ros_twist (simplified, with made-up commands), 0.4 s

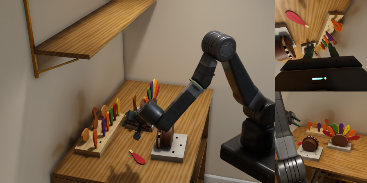R 386 490 195, 73 -11 -67, 50 76 42, 49. Base. Camera -725 1341 1046, 70 -56 -44, -63 -77 -2

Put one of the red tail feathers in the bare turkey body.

twist: {linear: {x: -0.031, y: -0.039, z: -0.130}, angular: {x: -0.49, y: 0.12, z: 0.49}}
gripper: {position: 0.049}
cmd_vel: {linear: {x: 0.000, y: 0.000}, angular: {z: 0.000}}
